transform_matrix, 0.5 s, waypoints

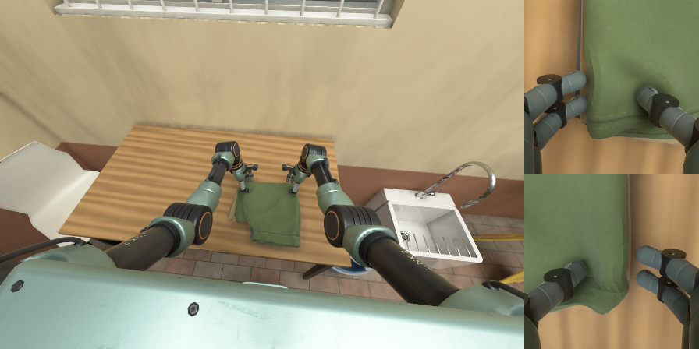R 587 -76 63, -1 24 -97, 100 1 -1, 42, tips 0 -31 146, 12 29 146, -12 29 147. L 574 119 63, -1 -27 -96, -100 -2 2, 42, tips 0 30 146, 12 -29 147, -12 -28 147. Base. Camera 127 8 820, 56 6 -83, 10 -99 0
right matrix: -0.007 1.000 -0.015 0.587 0.971 0.011 0.240 -0.076 0.240 -0.013 -0.971 0.063; gripper: 0.042; thumb: 0.000 -0.031 0.146; index: 0.012 0.029 0.146; middle: -0.012 0.029 0.147
left matrix: 0.020 -1.000 -0.013 0.574 -0.962 -0.016 -0.273 0.119 0.273 0.018 -0.962 0.063; gripper: 0.042; thumb: 0.000 0.030 0.146; index: 0.012 -0.029 0.147; middle: -0.012 -0.028 0.147
base: 0.000 0.000 0.000

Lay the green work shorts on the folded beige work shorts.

right matrix: -0.028 0.999 0.032 0.595 0.969 0.019 0.245 -0.075 0.244 0.037 -0.969 0.065; gripper: 0.040; thumb: 0.000 -0.029 0.145; index: 0.012 0.029 0.147; middle: -0.012 0.028 0.147
left matrix: 0.005 -0.999 0.039 0.584 -0.961 -0.016 -0.276 0.118 0.277 -0.036 -0.960 0.065; gripper: 0.041; thumb: 0.000 0.030 0.145
